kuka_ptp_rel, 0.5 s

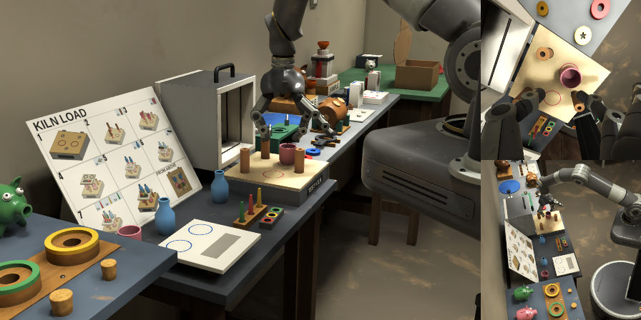R joints -15 52 -30 83 13 62 78, 698 -54 142, 1 0 -100, -47 -88 0, 58, tips 0 -42 176, 30 124 157, 0 40 178, -30 124 157. Torso joints 832. Base. Camera -431 701 534, 83 -46 -32, -49 -87 0

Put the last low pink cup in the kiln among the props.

PTP_REL {A1 -12.80, A2 -4.22, A3 -1.81, A4 8.50, A5 2.21, A6 -3.59, A7 12.76}
GRIP(58.8)
